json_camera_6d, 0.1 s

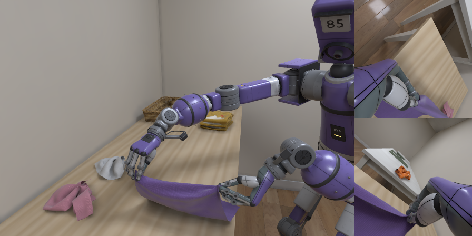R -122 180 726, -32 95 -3, -36 -15 -92, 0, tips 13 39 125, 21 48 125, 4 50 125, -12 47 121. L 130 201 658, -95 4 30, 0 -99 13, 0, tips 10 -37 125, 18 -44 123, 5 -50 126, -13 -47 122. Base. Camera 1333, -3 -95 -30
{"right": {"position": [-0.122, 0.180, 0.726], "rotation": [0.876, 0.282, -0.390, -0.363, -0.146, -0.920], "gripper": 0.000, "thumb": [0.013, 0.039, 0.125], "index": [0.021, 0.048, 0.125], "middle": [0.004, 0.050, 0.125], "ring": [-0.012, 0.047, 0.121]}, "left": {"position": [0.130, 0.201, 0.658], "rotation": [-0.305, -0.129, -0.944, 0.003, -0.991, 0.134], "gripper": 0.000, "thumb": [0.010, -0.037, 0.125], "index": [0.018, -0.044, 0.123], "middle": [0.005, -0.050, 0.126], "ring": [-0.013, -0.047, 0.122]}, "base": [0.000, 0.000, 0.000]}

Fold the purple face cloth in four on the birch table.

{"right": {"position": [-0.122, 0.181, 0.722], "rotation": [0.871, 0.281, -0.403, -0.368, -0.170, -0.914], "gripper": 0.000, "thumb": [0.018, 0.063, 0.115], "index": [0.020, 0.036, 0.120], "middle": [0.004, 0.044, 0.122], "ring": [-0.012, 0.047, 0.121]}, "left": {"position": [0.131, 0.202, 0.655], "rotation": [-0.305, -0.129, -0.944, 0.003, -0.991, 0.134], "gripper": 0.000, "thumb": [0.017, -0.063, 0.115], "index": [0.020, -0.036, 0.119], "middle": [0.005, -0.041, 0.121], "ring": [-0.013, -0.047, 0.122]}, "base": [0.000, 0.000, 0.000]}
